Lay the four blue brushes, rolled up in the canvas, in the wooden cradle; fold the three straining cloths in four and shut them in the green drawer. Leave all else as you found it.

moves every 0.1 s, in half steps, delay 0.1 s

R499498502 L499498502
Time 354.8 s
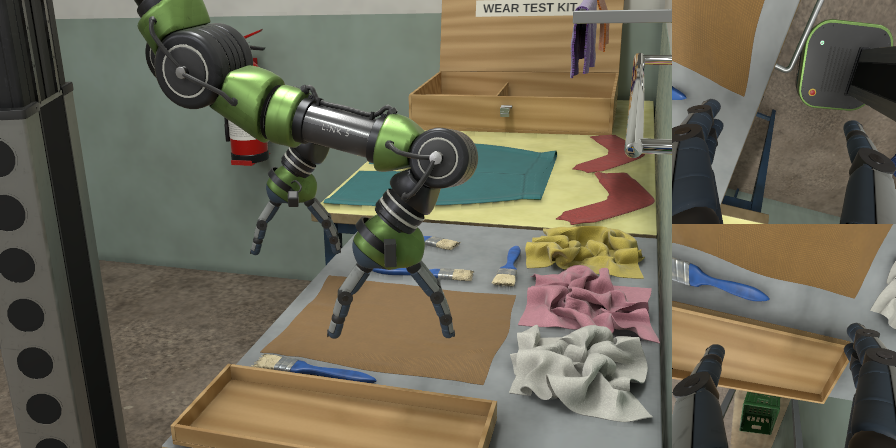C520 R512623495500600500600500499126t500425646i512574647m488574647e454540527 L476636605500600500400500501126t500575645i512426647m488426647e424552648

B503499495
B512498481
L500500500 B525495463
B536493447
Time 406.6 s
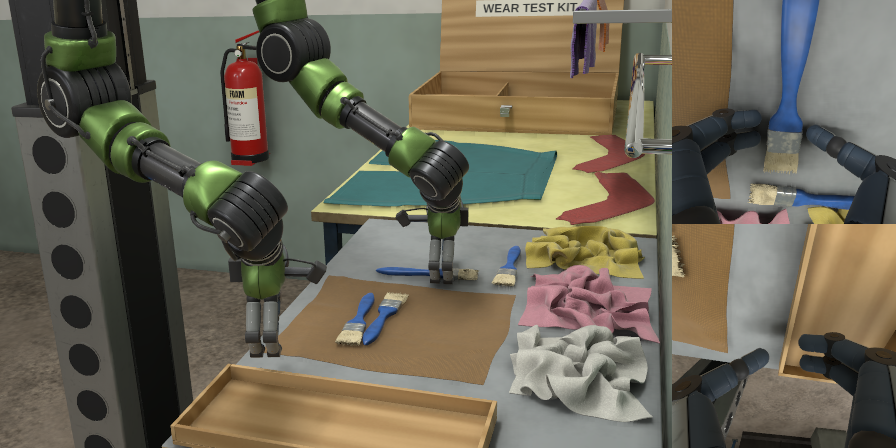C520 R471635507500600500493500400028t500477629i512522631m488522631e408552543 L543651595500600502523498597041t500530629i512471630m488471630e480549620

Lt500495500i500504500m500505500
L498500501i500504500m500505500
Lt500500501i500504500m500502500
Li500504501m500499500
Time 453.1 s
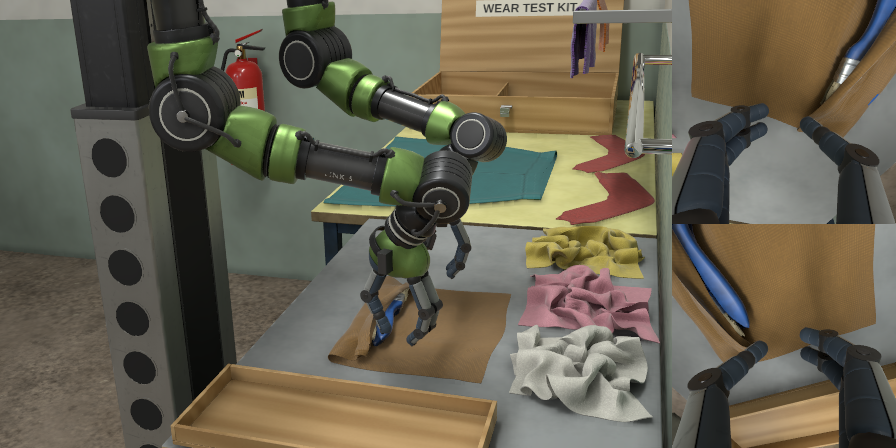C520 R517637521500600500580500440034t500474645i512525646m488525647e451553522 L536637576500600501400500503034t500526646i512475647m488475647e489553623

R475492526500550500500 L466494495498450501500
R475496526500550500500 L465496495498450501500
R473496526500550500500 L463496496500450500500
R473498526502550499500 L460496495500450500500
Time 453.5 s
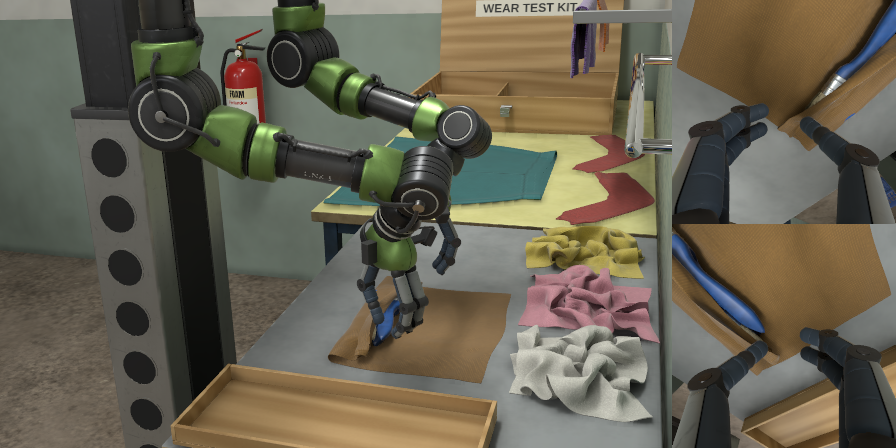C520 R513636524500600499561500421034t500474645i512525646m488525647e444553523 L531636575500600500403500476034t500526646i512475647m488475647e483553627

R473498526502552499500 L462498494500448500500
R473498526502552499500 L462498494500448500500
R473498526500552500500 L463498496499450498500
R473496526500550500500 L463498496497450499500
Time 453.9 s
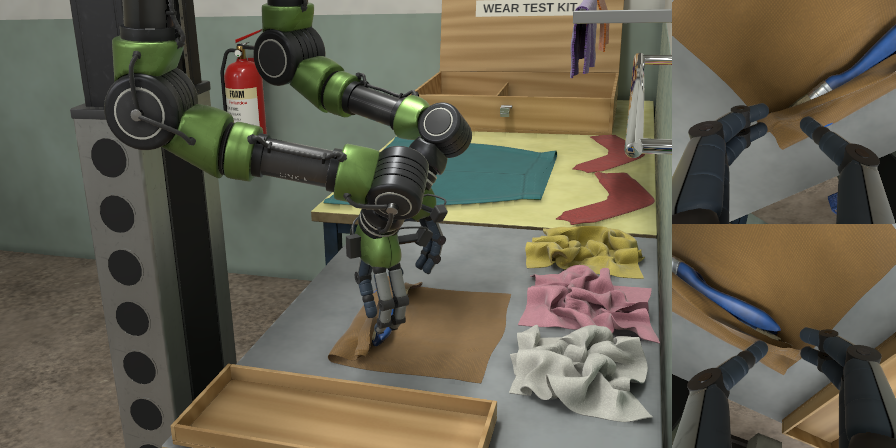C520 R509635528500600500536500407034t500474645i512525646m488525647e436552525 L525635574500600501414500450034t500526646i512475647m488475647e477553632

R473498526500550500500 L462498494497450499500
R473498526500550500500 L462498494498450501500
R473502526499550498500 L462500494500450500500
R475502526499550498500 L464502494500450500500
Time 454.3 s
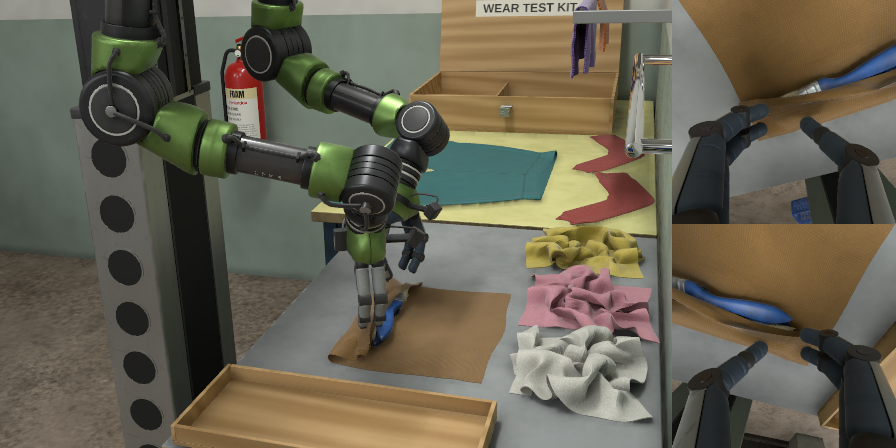C520 R505635533499600500509500400034t500474645i512525646m488525647e428551525 L520635573500600500431500428034t500526646i512475647m488475647e471552638

R475506526499550498500 L465506495500450500500
R477508525500550500500 L466508495498450501500
R479510520500546500500 L471510495497454499500
R484510516502540499500 L475512496499458498500
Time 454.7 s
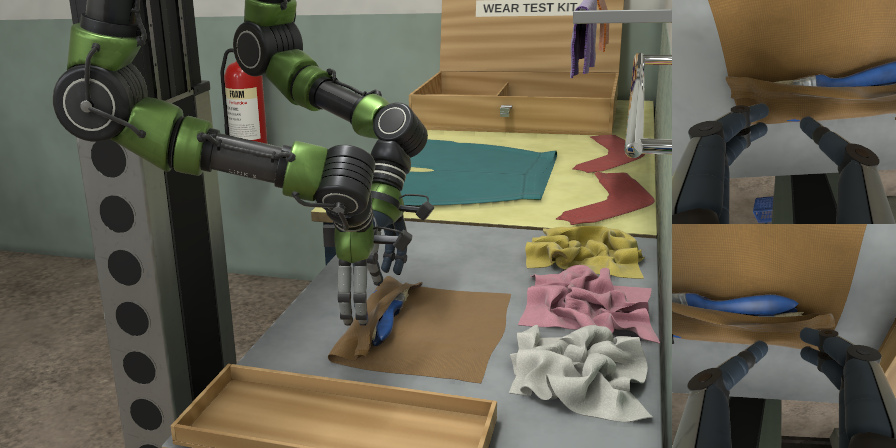C520 R502636536499600500482499402034t500474645i512525646m488525647e420549525 L514636572500600501453500412034t500526646i512475647m488475647e467550644

R488520513502528499500 L482520498499472498500
R493528509 L489528498
R494526506 L494524500
L497516499
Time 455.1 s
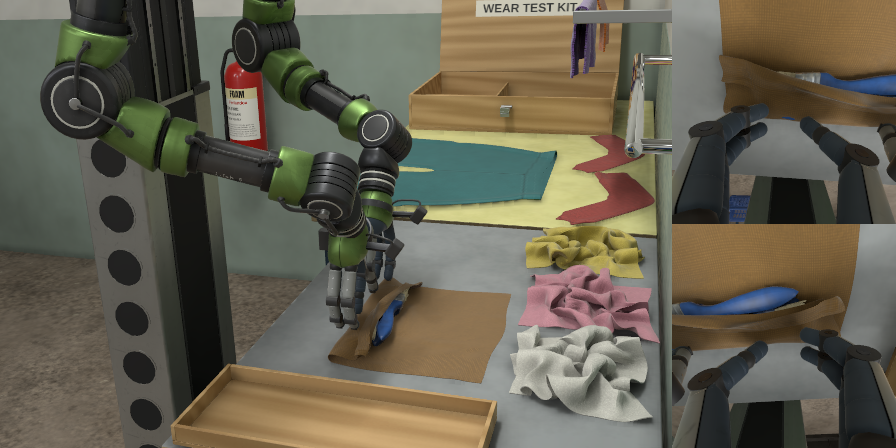C520 R500639538499600500467500406034t500474645i512525646m488525647e416548524 L511640572500600500467500406034t500526646i512475647m488475647e466549648

hold
hold
hold
Lt500501500
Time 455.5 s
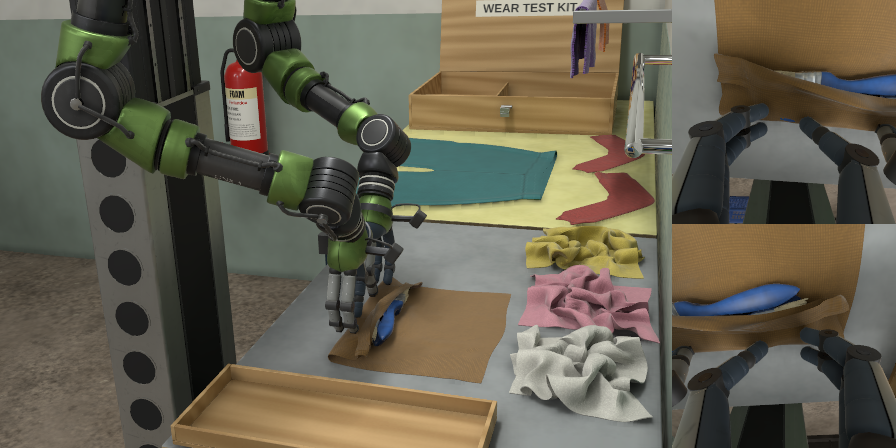C520 R500640539500600501467500406034t500474645i512525646m488525647e416548523 L511641572500600500467500406033t500525646i512475647m488475647e466549648

R502500499 L502500499
R505498496 L506498498
R513498494 L511498496
R518498492 L517498494t500501500
R523500492 L523498492
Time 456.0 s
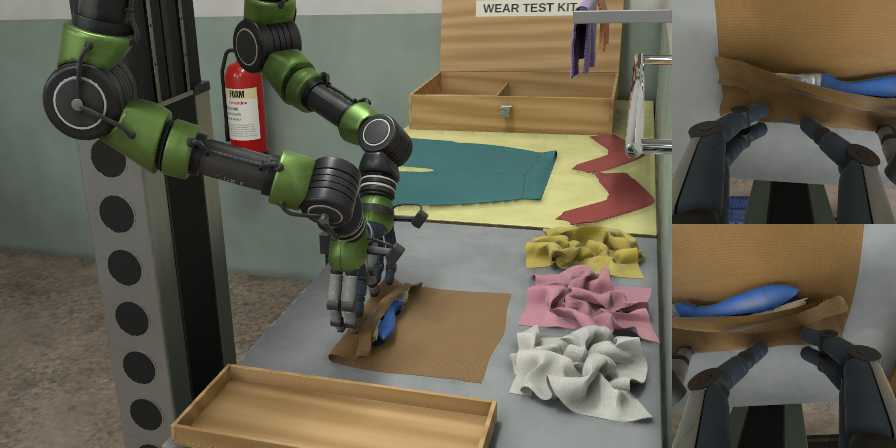C520 R500640538499600501467500406034t500474645i512525646m488525647e417548524 L512641571500600500467500406034t500526645i512475647m488475647e466549647

R525500491 L525500491
R526500491 L525500493
R525500491 L525500493
R525502491 L525500491t500499500
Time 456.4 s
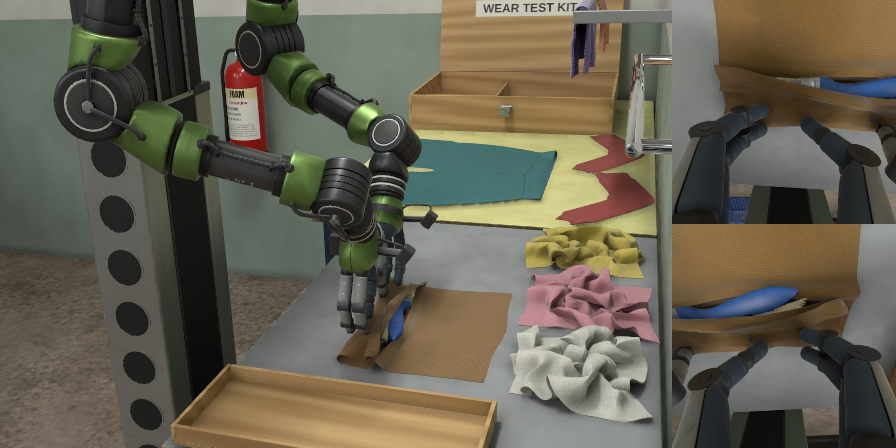C520 R504640537499600501467500406034t500474645i512525646m488525647e420549524 L516640570500600500467500406034t500527645i512475647m488475647e467550645

R525502491 L525500491
R525502491 L525500491
R525502491 L525502491
R525504491t500499501 L523502492
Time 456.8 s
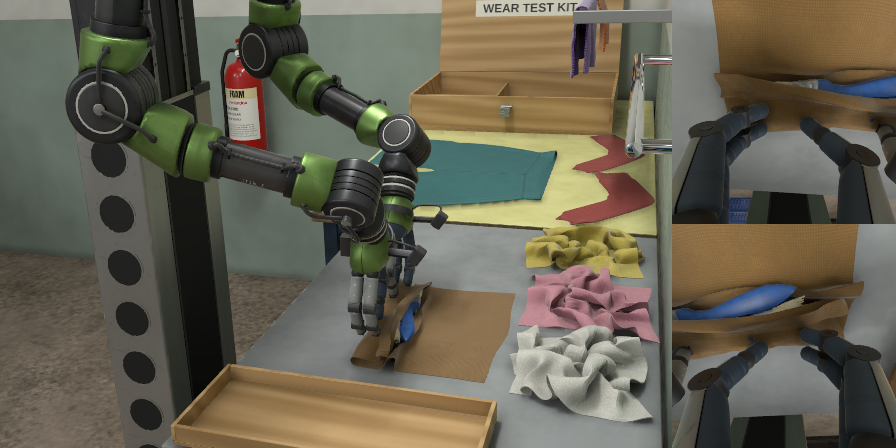C520 R508640536500600501467501406034t500474645i512525646m488525647e424550525 L520640569500600500467500406033t500526645i512475647m488475647e469551642

R524504490 L523504492
R524506490 L525506491
R524506490 L525508493
R522508490 L523508494
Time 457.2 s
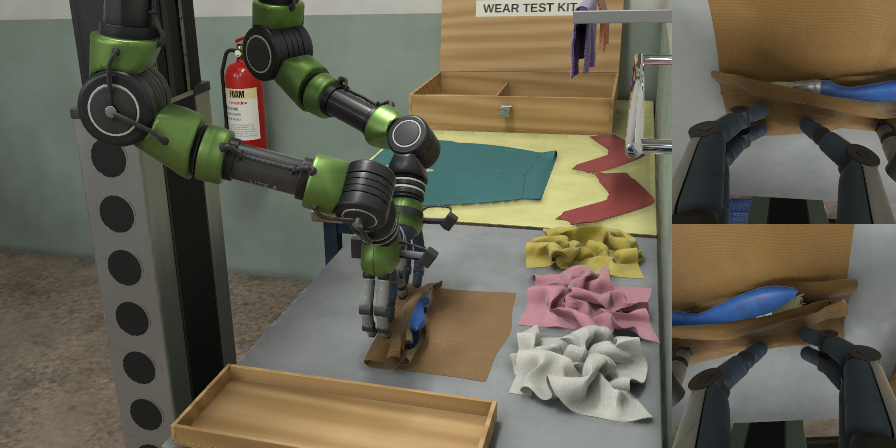C520 R512641534500600501467501406035t500473646i512525646m488525647e428551525 L524641567500600500467500406033t500525645i512476647m488475647e471552639

R522510490t500501500 L523510494t500501501i500499500
R524514490 L526512495
R525516487t500501500i500499501 L526514495
R525518487 L527516497t500502501
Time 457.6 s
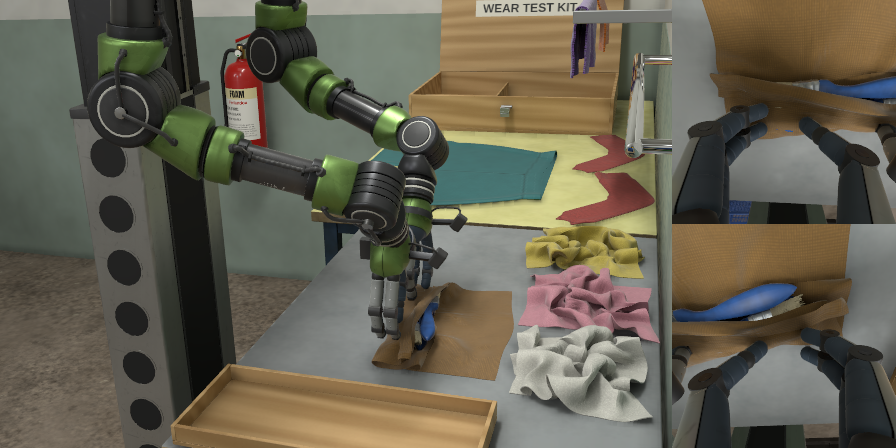C520 R516641533500600501467501406035t500473646i512526646m488525647e431551525 L527641566500600499467499406033t500525645i512475647m488475647e474552636

R526518484t500501500 L528518496
R526520483 L529518498
R524520483 L528518501t500502502
R520522485t500503500 L524520502
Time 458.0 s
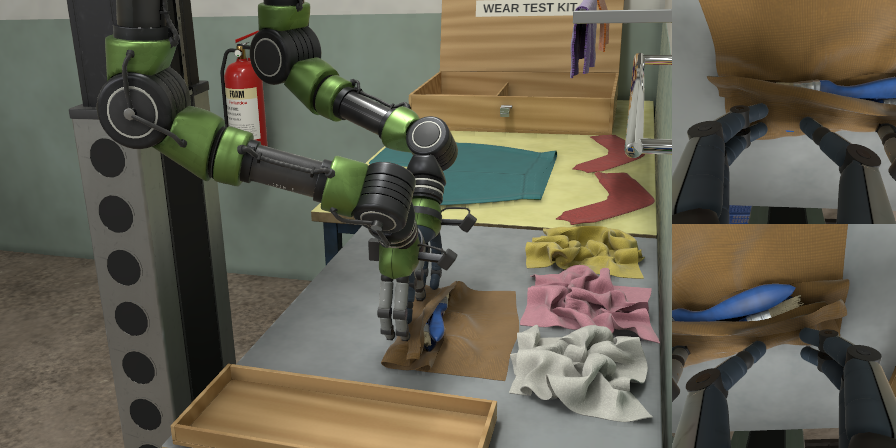C520 R519641531500600501468501405036t500472646i512524646m488525647e435552525 L531641565500600498467498406034t500526645i512475647m488475647e476552633

R516522486t500504499m500498499 L520520502
R511522488t500507499i500498500m500495499
Rt500509498i500496500m500494499 L508520504t500501501
R506520492t500512498i500495500m500494499
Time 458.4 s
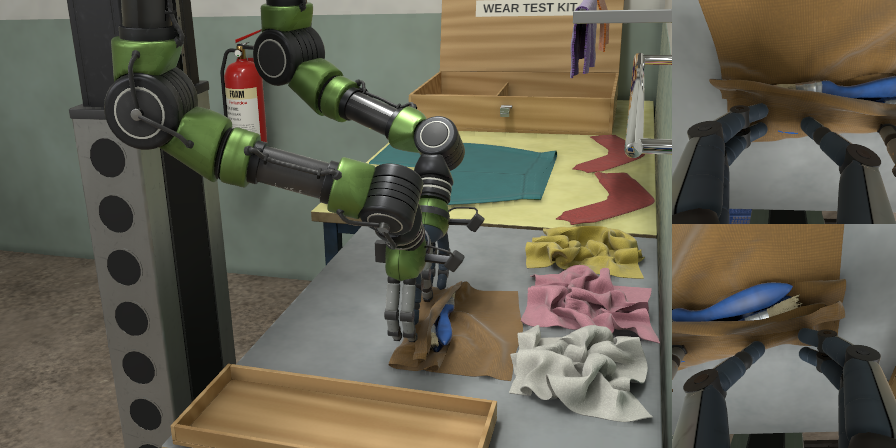C520 R521641530501600501468502405035t500471645i512523645m488522646e437552524 L533641565500600497467497406035t500527645i512475647m488475647e478553632

hold
Ri500495500
Rt500511498i500496500
Rt500510498i500497500 Lt500499502
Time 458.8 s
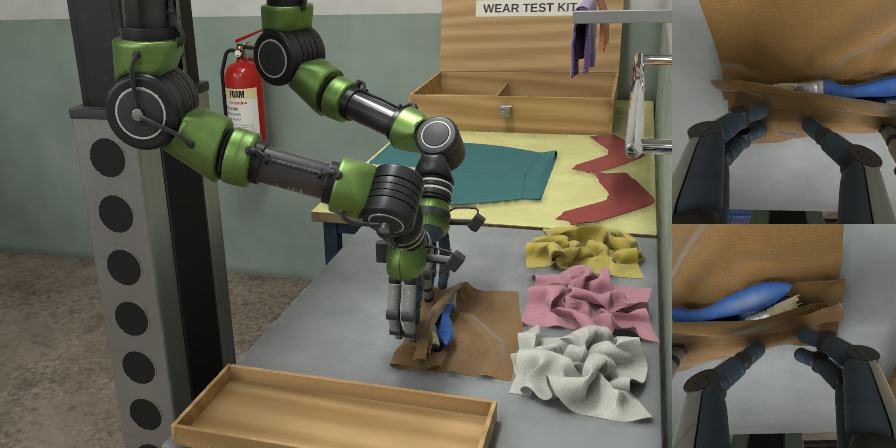C520 R521641530501600502468502405032t500471645i512522645m488518645e438553524 L534641565500600497467497406036t500528645i512475647m488475647e478553631

Rt500509498i500498500m500501500
R504520492t500510498i500497500m500500499 L503520503t500497501i500503500m500503500
R509520484t500517496i500492499m500495498 L513520506t500496499i500503499m500504499
R516520473t500524492i500486497m500489496 L527520510t500489497i500509498m500510498
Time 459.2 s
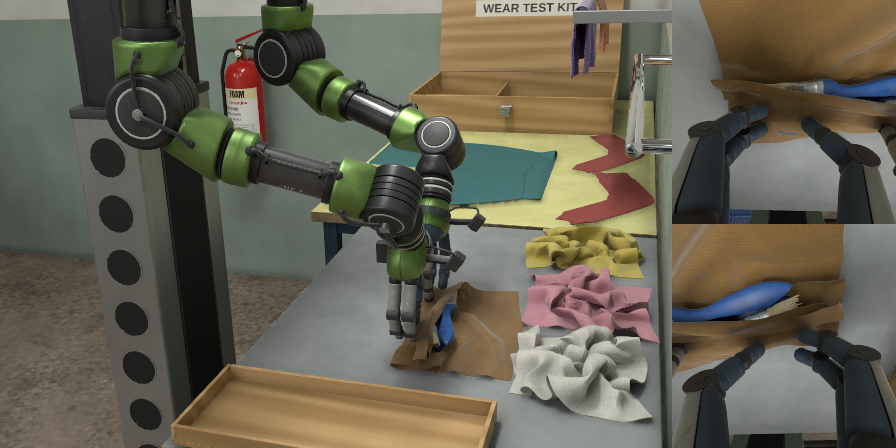C520 R521641530501600502468502405032t500471645i512522644m488518645e438553524 L534641565500600497467497406034t500527646i512476647m488476647e478553631

R527520457t500524492 L543520515t500482494i500513496m500513496
R535520443t500523493m500494498 L557518518t500483495i500510497
R542516437t500518495i500497500m500498500 L568510519
R545512436494502502500t500508500i500503502m500503502 L573502515t500489498i500500501m500501501
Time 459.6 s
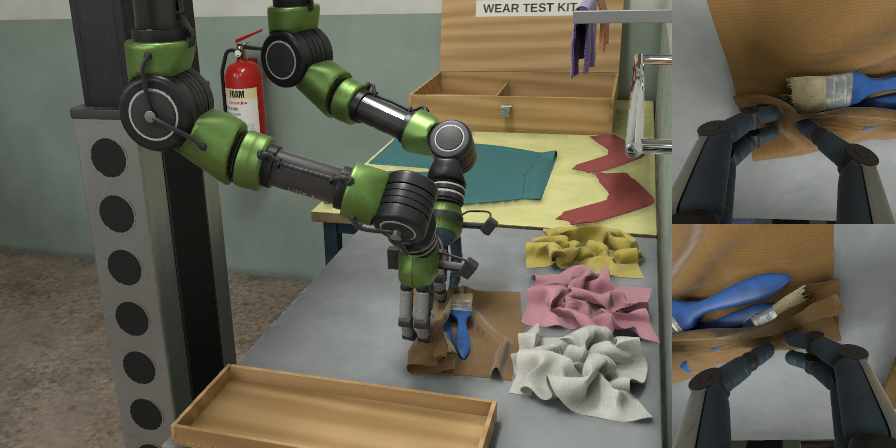C520 R526642525501600502468502405010t500482641i512509641m488508641e442553524 L541643567500600498467498406017t500522644i512487643m488488643e481553629

R549510439t500502502i500509505m500508504 L573500515506500500500t500491499i500497502m500497502
R552500444494502502500t500496503i500512505m500514505 L573498509t500493499i500496502m500496502
R550498455496502501500i500510503m500511503 L569496503506500498500i500498501m500498501
R543496466 L555496500t500500501i500499501m500499501
